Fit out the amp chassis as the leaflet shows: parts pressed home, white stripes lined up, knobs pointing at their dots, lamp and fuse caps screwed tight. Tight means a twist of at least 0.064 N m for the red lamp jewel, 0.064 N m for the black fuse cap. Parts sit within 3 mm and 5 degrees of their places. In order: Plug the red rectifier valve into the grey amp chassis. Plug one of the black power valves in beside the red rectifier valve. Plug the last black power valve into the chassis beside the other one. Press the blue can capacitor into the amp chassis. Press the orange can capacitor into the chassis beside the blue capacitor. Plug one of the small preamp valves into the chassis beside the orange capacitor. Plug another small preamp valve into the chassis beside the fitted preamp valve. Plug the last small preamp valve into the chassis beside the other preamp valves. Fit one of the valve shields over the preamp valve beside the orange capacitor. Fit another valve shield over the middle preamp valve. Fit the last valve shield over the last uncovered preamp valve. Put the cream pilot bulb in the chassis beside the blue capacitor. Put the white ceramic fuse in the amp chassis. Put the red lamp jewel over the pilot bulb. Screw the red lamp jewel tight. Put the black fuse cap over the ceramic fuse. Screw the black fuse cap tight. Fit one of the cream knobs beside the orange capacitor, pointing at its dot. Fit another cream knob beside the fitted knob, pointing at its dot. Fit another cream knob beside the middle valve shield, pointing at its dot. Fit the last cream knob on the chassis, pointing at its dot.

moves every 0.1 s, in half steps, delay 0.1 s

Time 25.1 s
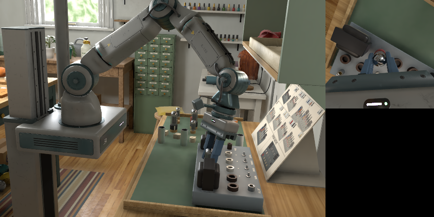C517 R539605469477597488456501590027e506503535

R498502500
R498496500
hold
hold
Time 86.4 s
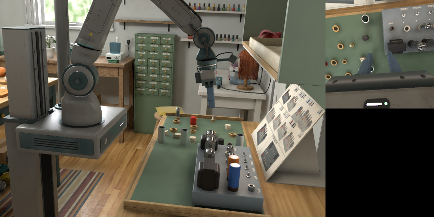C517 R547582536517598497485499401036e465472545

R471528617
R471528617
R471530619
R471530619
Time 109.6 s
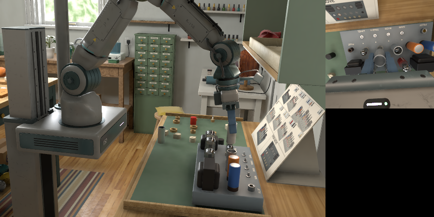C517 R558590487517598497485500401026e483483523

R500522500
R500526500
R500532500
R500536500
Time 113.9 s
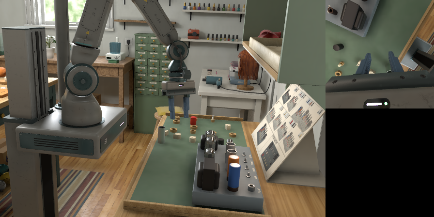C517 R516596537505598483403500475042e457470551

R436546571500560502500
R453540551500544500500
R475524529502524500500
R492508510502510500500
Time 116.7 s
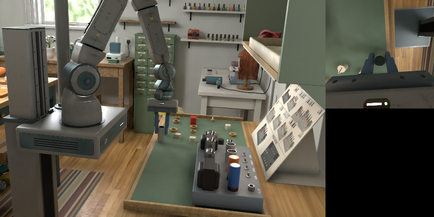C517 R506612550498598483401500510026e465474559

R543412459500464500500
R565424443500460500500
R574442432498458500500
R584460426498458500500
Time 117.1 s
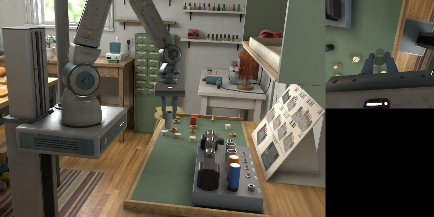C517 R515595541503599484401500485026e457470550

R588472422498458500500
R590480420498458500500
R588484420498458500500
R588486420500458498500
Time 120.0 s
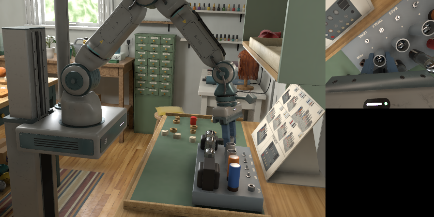C517 R560605500514598489438500422026e491488531

R500528500
R500526500
hold
hold
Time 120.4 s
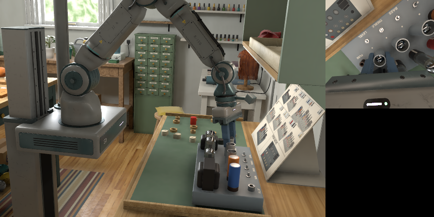C517 R560605500514598489438500422026e492488531

R500516500
R500508500
R500500500
R498496500
hold
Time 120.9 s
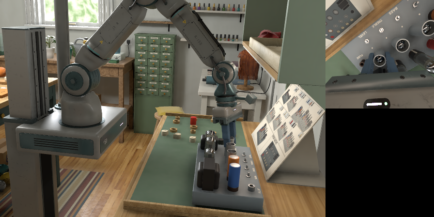C517 R560605500513599489438500422026e491488531

hold
R498496500500500500510
hold
hold
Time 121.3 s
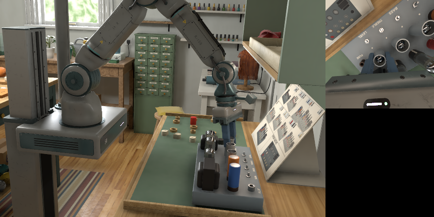C517 R560605500513598489438500422036e491488531

hold
hold
hold
R500472500
R498442504498500498500
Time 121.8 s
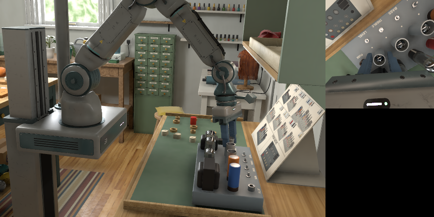C517 R560604500513599489438500422036e490487531

R486416516498500496500
R473418533496500494492
R463458561496500494500
R462506585496500494500
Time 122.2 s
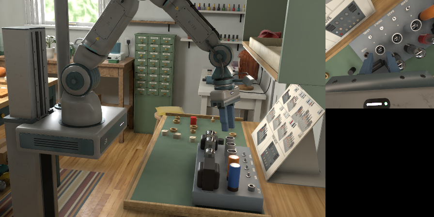C517 R556588504517598487438500422028e478478537

R474538601496500496500
R490542604496500496500
R502544606496500496500
R508544608496500494500
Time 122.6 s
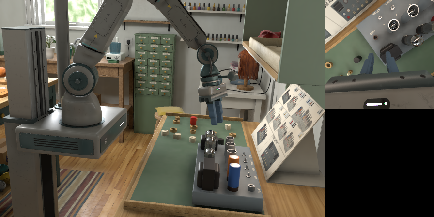C517 R552595525520597484438500422028e478478548

R512542608496500494500
R514542608496500494500
R516542606496500494500
R514542602496500494500
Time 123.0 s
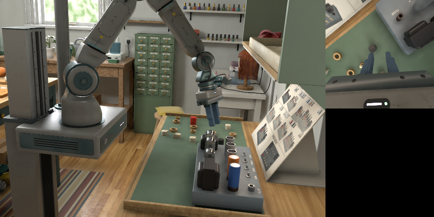C517 R555604547524595481437500422028e482483564

R512538582
R509532558498498496500
R505518528
R500506510
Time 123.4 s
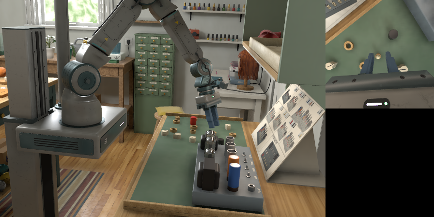C517 R557612562527594478438500422028e484489575

hold
hold
R500524498
R500546498
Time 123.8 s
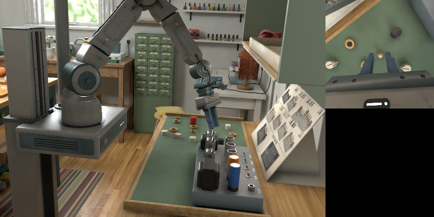C517 R557612563527594479438500422028e485490575

R500544498
R500522500
R498506498
hold
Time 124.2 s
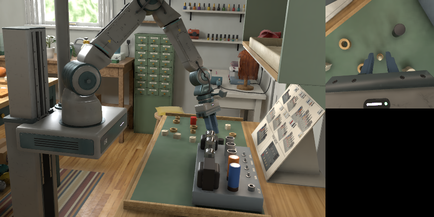C517 R557619562527594479438500422028e489493577

hold
R500500500500500500472
hold
hold
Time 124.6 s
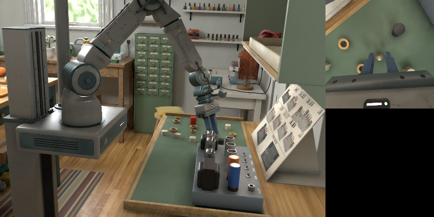C517 R557619562527594479438500422010e489493577

hold
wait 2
R500468498
R502436494500498500500
R502406480500496500500
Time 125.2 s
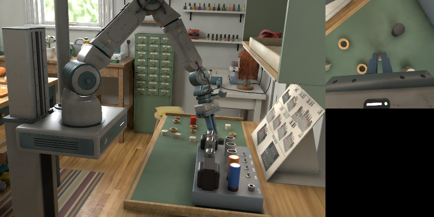C517 R557615562527594479438500421010e485490575

R503398460500494500500
R504406432500494500500
R506424408500494500500
R508450390500494502500
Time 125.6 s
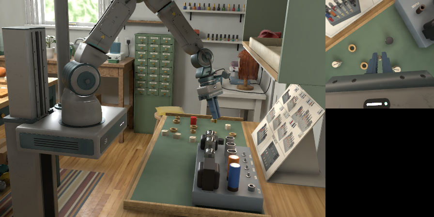C517 R558596552528594480442500419010e476479562

R509468382500494500500
R509484378500494500500
R509492378500494500500
R509496376498494500500
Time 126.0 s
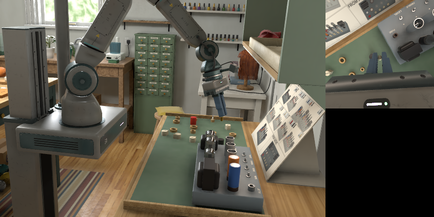C517 R560590528528594482445500416010e477478548

R511498376498494500500
R509498378500494500500
R509498376500492498500
R509498376500492498500
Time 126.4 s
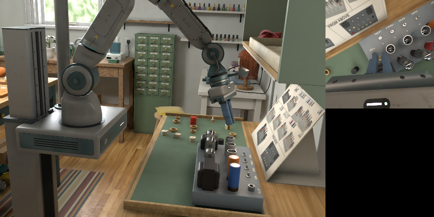C517 R561590503529594483449500414010e479479533

R509496376498494500500
R509496378498494500500
R507500378500494500500
R507504378500494500500
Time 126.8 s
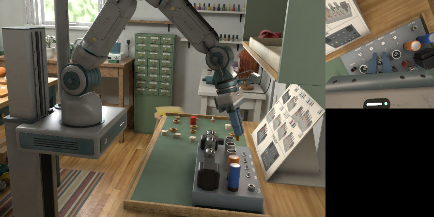C517 R563589477530594484454500411010e482484519

R509512378500494500500
R509526384500494498500
R508542392500494498500
R504556424498494498500
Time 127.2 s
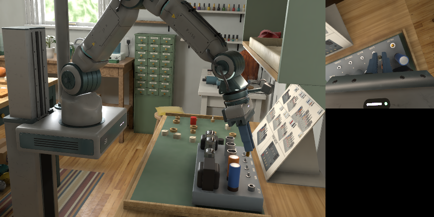C517 R565593453531594486458500409010e485493502

R503560460498496500500
R502540490
hold
hold
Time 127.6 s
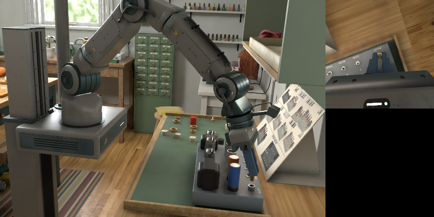C517 R565603445531594486460500408010e488499497

hold
hold
hold
R500506500
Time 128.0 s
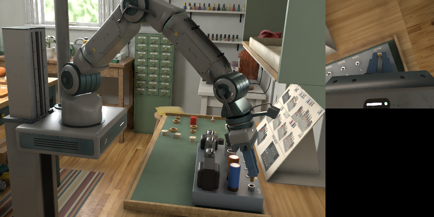C517 R565603445531594486460500408010e488499497

R502514502
R502520502
R500518502
R498516500
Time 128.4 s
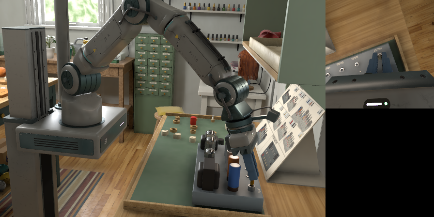C517 R565606445531594486460500408010e489500497

R500512500
hold
hold
hold
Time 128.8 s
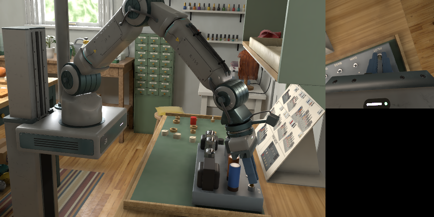C517 R565607445531594486460500408010e489501496

R500508500
R500514500
R500520500
R498522500
R498522500
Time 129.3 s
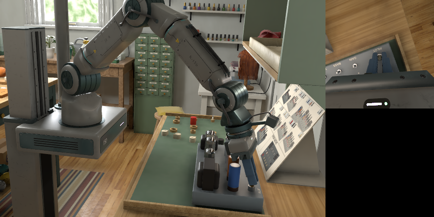C517 R565608445532594485460500408010e489502496

hold
hold
R500512500
R500506500
R500500500
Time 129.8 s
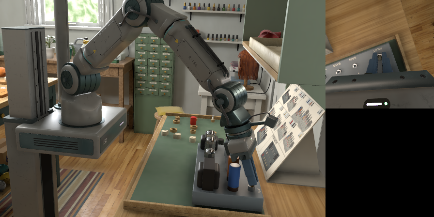C517 R565609445532594486460500408010e489502496

R498496500
hold
hold
R500496500500500500514
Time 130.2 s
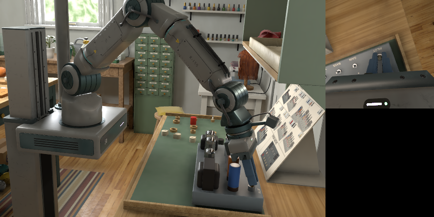C517 R565609445531594486460500408010e489501496

hold
hold
hold
hold
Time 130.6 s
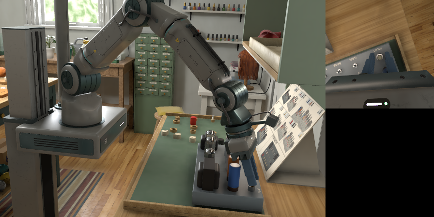C517 R565608445531594486460500408024e489501496

hold
R498470500
R498438506
R495418530500500500500
R493424560502500502500
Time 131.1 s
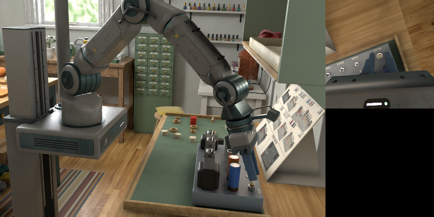C517 R565600446531594486460500409024e486496500

R490448590502498504500
R486474610502500504500
R485496620502500504500
R487504622502500504500
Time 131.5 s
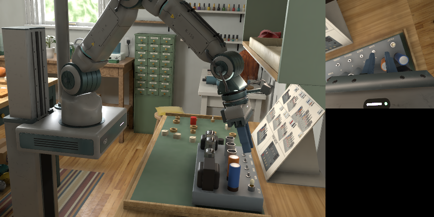C517 R563591465530595487460500408024e482486513

R485510622502500504500
R485512622502500504500
R485512622
R487512620502500504500
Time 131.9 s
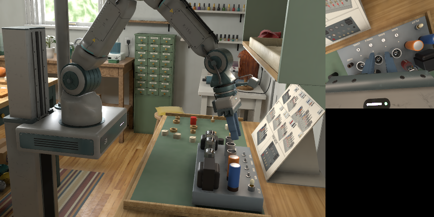C517 R560593490527595488460500408024e480481526

R487512622502500504500
R489512622502500504500
R491512622502500504500
R493512622502500504500
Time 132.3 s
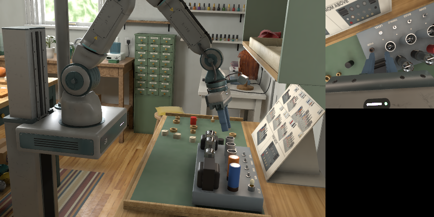C517 R558595515525596489460500408024e479479539

R497512622502500504500
R499512622502500504500
R501514622
R505512622502498504500
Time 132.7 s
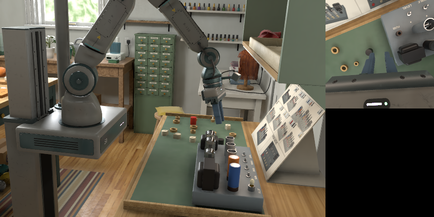C517 R557598540523597490460500409024e480480551

R507512622
R511512622502500504500
R511512622
R513512622502500502500
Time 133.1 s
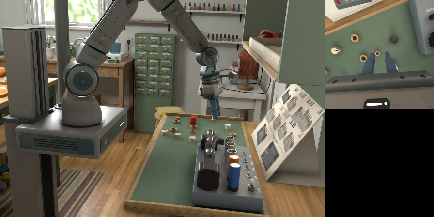C517 R559600566520597490460499408024e483484563

R513512622502500502500
R513512622502500504500
R513512622502500504500
R513514622502500504500
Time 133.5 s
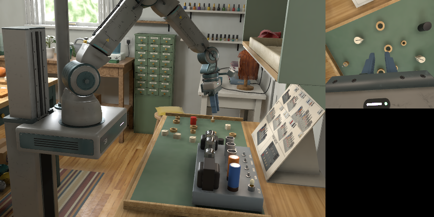C517 R562603591518598491460499408024e486491575

R513518620
R511522614502500502500
R508530590
R507534560502500502500
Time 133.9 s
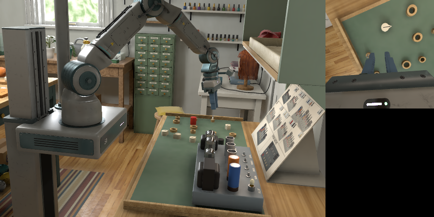C517 R564607615516598492460499408024e490500587

R505524530
hold
hold
hold
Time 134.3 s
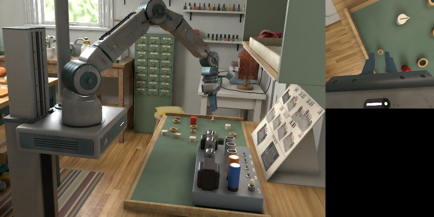C517 R565611621516598492460499408024e492504589

hold
hold
R500526498
R500548498
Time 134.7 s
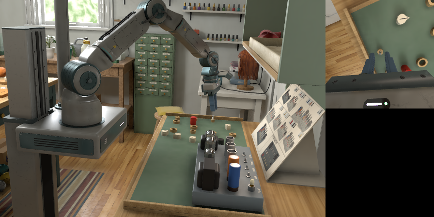C517 R565612620516598493460500408024e492504590

R500546498
R500522500
hold
hold
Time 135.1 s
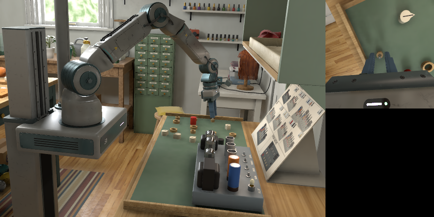C517 R565618620516598493460500408024e494507591

R500500500500500500476
hold
hold
hold
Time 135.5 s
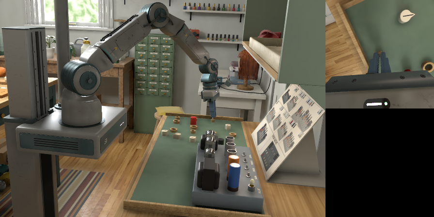C517 R565618620516598493460500408005e494507591

hold
hold
R500468496
R500434490
R499408466
